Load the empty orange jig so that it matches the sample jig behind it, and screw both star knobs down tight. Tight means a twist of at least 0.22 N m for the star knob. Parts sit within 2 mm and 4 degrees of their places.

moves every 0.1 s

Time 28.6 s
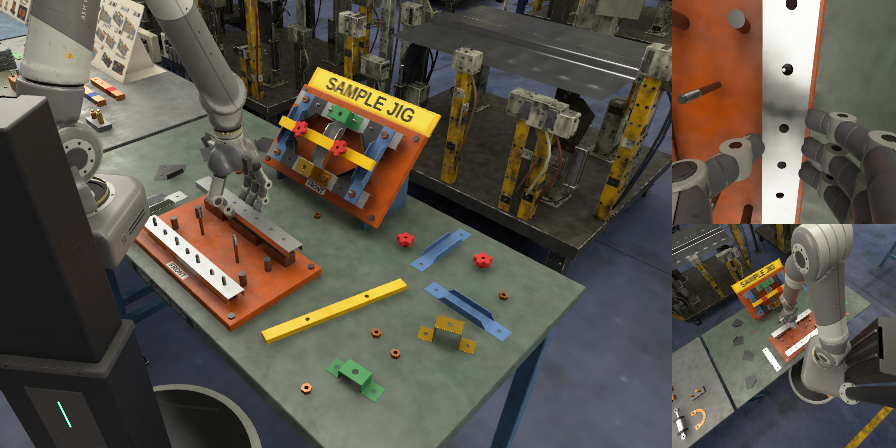C536 R445677508503600502571496570034t500469675i530527678m500527678r470527678e406520481

R499506499497500498500
R499508499498500498500r500486495
R500511499
R500511499
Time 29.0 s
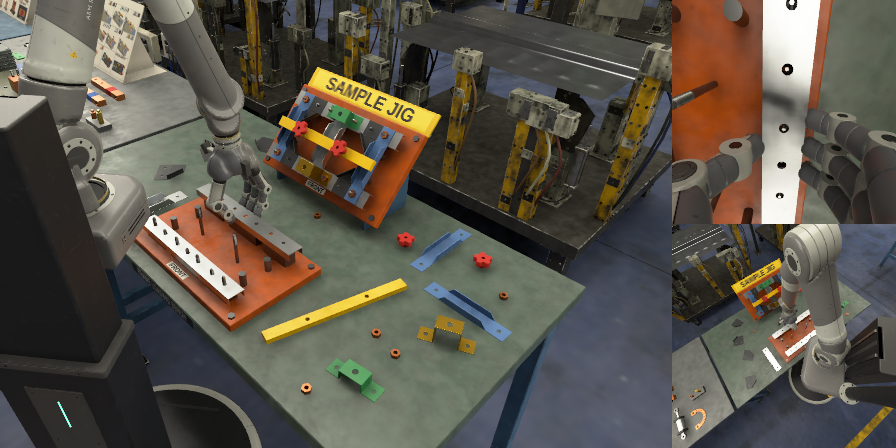C536 R445681508506600500571496570034t500469675i530527678m500527678r470526678e407522486

R500511500
R500510500
R500506500
hold
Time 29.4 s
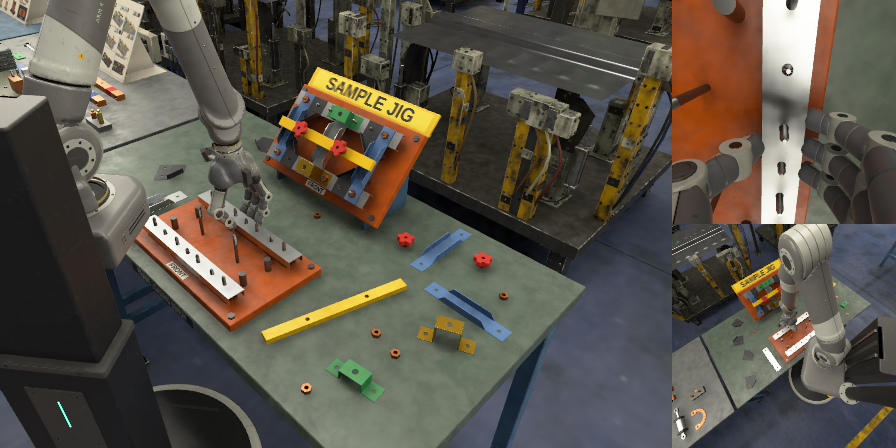C536 R445686508506600499571496570034t500469675i530526678m500526678r470526678e411524489

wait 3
R500501499t500512497i500494499m500493498r500493498
Rt500499500i500499500m500499500r500499500
Rt500498500i500501500m500501500r500501500
Rt500498500i500503500m500503500r500503500
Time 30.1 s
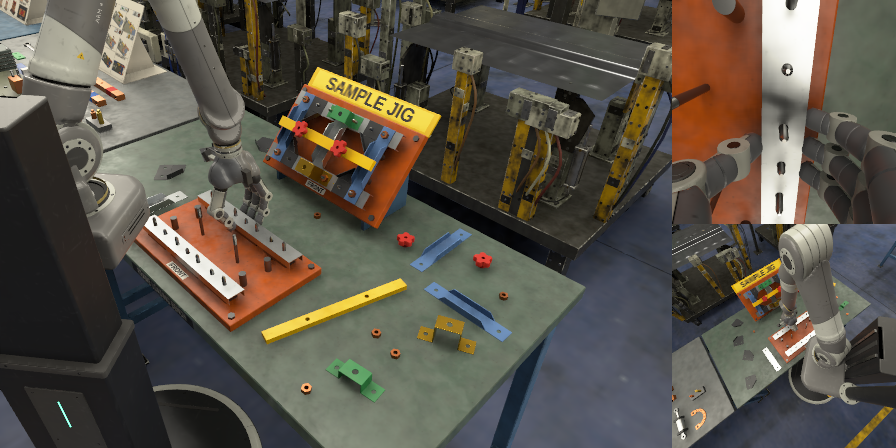C536 R445686508506600500571496570037t500467676i530528678m500527678r470527678e411524489

Rt500497500i500504500m500504500r500504500
Rt500495500i500506500m500507500r500507500
Rt500496500
Rt500498500
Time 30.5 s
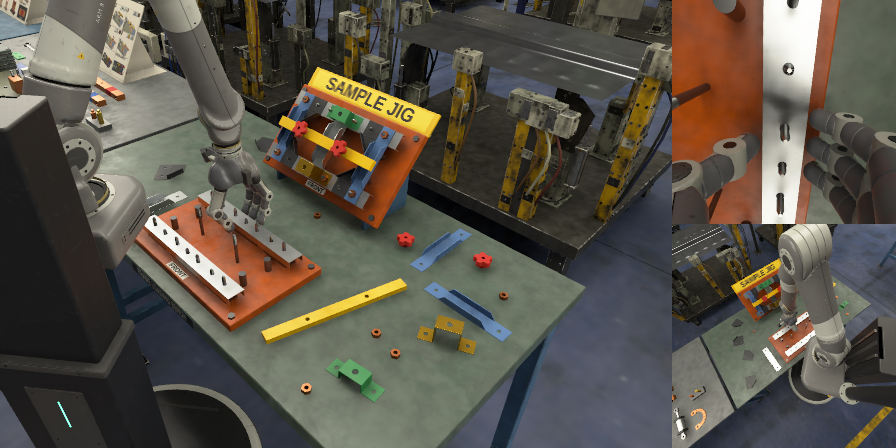C536 R445686507506600500571496570048t500463676i530533678m500534678r470534678e411525489

Rm500501500
Ri500501500
R500494501
R500484501
